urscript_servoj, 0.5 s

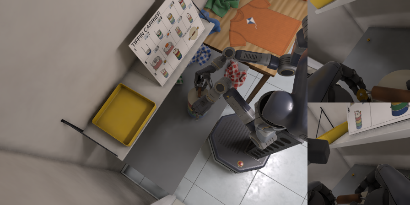R joints -31 3 13 86 65 -54 -2, 404 107 301, -31 85 -44, 94 34 0, 5, tips 15 32 125, 15 61 126, 7 44 67, -10 42 59, -21 40 54. L joints 29 -9 -50 111 -44 -99 76, 355 198 258, -1 -1 -100, -44 -90 1, 15, tips 15 -32 124, 25 -63 125, 7 -60 125, -10 -40 61, -21 -40 55. Torso joints 842. Base. Camera 207 579 1484, 29 -21 -93, -82 -55 -13
servoj([-0.5424, 0.0575, 0.2243, 1.5049, 1.1265, -0.9463, -0.0351]) # right
rq_move(241) # right
set_thumb([0.015, 0.032, 0.125]) # right
set_index([0.015, 0.061, 0.126]) # right
set_middle([0.007, 0.044, 0.067]) # right
set_ring([-0.010, 0.042, 0.059]) # right
set_little([-0.021, 0.040, 0.054]) # right
servoj([0.5013, -0.1505, -0.8799, 1.9375, -0.7622, -1.7215, 1.3220]) # left
rq_move(216) # left
set_thumb([0.015, -0.032, 0.124]) # left
set_index([0.025, -0.063, 0.125]) # left
set_middle([0.007, -0.060, 0.125]) # left
set_ring([-0.010, -0.040, 0.061]) # left
set_little([-0.021, -0.040, 0.055]) # left
set_torso([0.842])
set_base([0.000, 0.000, 0.0000])

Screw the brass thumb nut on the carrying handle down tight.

servoj([-0.5427, 0.0579, 0.2240, 1.4999, 1.1291, -0.9439, -0.0396]) # right
rq_move(255) # right
set_thumb([0.016, 0.039, 0.123]) # right
set_index([0.016, 0.055, 0.124]) # right
set_little([-0.022, 0.040, 0.054]) # right
servoj([0.4498, -0.3819, -0.6103, 2.0766, -0.6387, -1.2565, 0.7333]) # left
rq_move(255) # left
set_thumb([0.016, -0.047, 0.119]) # left
set_index([0.022, -0.053, 0.123]) # left
set_middle([0.006, -0.053, 0.122]) # left
set_ring([-0.010, -0.040, 0.057]) # left
set_little([-0.021, -0.041, 0.052]) # left
set_torso([0.843])
set_base([0.000, 0.000, -0.0001])
